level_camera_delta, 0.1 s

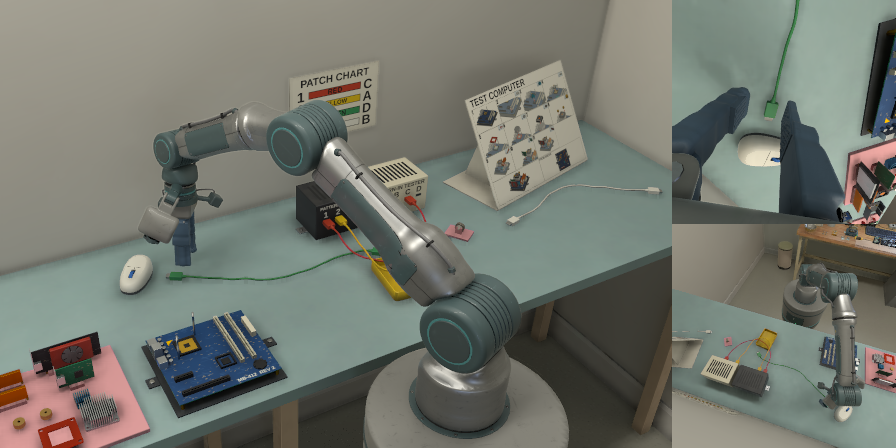R -299 1031 1392, -1 98 -18, -2 -18 -98, 43. Base. Camera 1909, 1 56 83, 100 -2 0

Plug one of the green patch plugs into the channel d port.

R498504500500500500500 B500500500
